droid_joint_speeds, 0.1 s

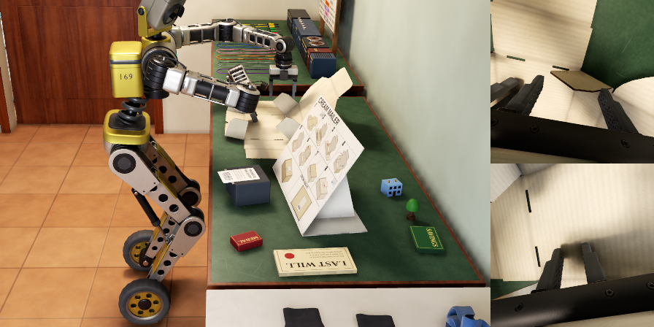R joints 73 9 -90 102 -129 82 -81, 417 69 20, 37 15 -92, -5 -98 -19, 28. L joints 91 23 -92 72 91 -88 131, 537 119 91, 1 0 -100, 99 -13 1, 80. Torso joints 328. Base. Camera 55 -2137 915, 13 89 -44, 99 -14 3

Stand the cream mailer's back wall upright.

[0.01, 0.00, -0.01, 0.00, 0.00, -0.01, 0.01, 0.75, 0.08, 0.22, -0.06, 0.46, 0.12, -0.05, -0.05, 0.28, 0.000, 0.000, 0.000, 0.00]
